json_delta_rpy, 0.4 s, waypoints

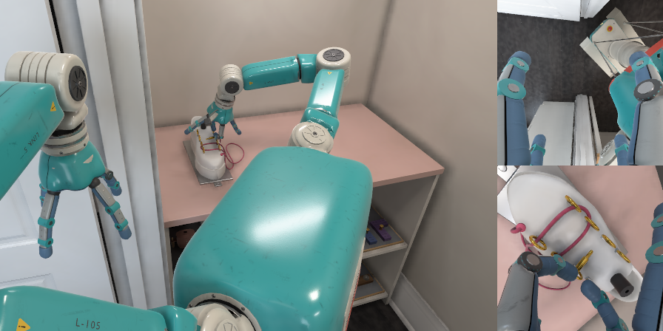R 413 -485 115, 30 -8 -95, 65 -71 26, 10, tips 0 -13 109, 91 0 113, 0 11 108, -87 0 116. L 282 190 353, -1 0 -100, 0 -100 0, 126, tips 0 73 123, 73 0 123, 0 -73 123, -73 0 123. Base. Camera -97 507 761, 30 -77 -57, -92 -39 5

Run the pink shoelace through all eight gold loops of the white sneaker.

{"right": {"position": {"x": 7.4, "y": -1.4, "z": -18.8}, "rotation": {"roll": -5.7, "pitch": 6.0, "yaw": -2.6}, "grip": 0.13, "thumb": {"thumb_x": 0.0, "thumb_y": -2.4, "thumb_z": 1.2}, "index": {"index_x": 5.0, "index_y": 0.0, "index_z": -4.7}, "middle": {"middle_x": 0.0, "middle_y": 3.8, "middle_z": 2.6}, "ring": {"ring_x": -10.0, "ring_y": 0.0, "ring_z": -8.5}}, "left": {"position": {"x": 0.5, "y": 0.2, "z": -0.2}}, "base": {"forward": -0.3, "left": 0.0, "turn_left": 0.0}}
